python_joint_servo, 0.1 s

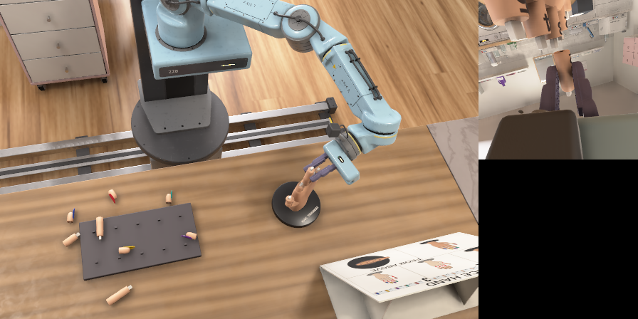R joints -48 75 -63 42 -39 100 -117, 712 194 215, 25 -89 -39, 96 27 1, 16. Torso joints 500. Base. Camera 1141 -174 1129, -46 20 -87, 23 97 10
arm.servo_j([-0.834, 1.306, -1.099, 0.731, -0.681, 1.754, -2.038])
arm.gripper.move(0.016)
torso.move(0.500)
base.move(0.000, 0.000, 0.000)

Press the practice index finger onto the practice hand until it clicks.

arm.servo_j([-0.820, 1.311, -1.093, 0.741, -0.676, 1.734, -2.022])
arm.gripper.move(0.000)
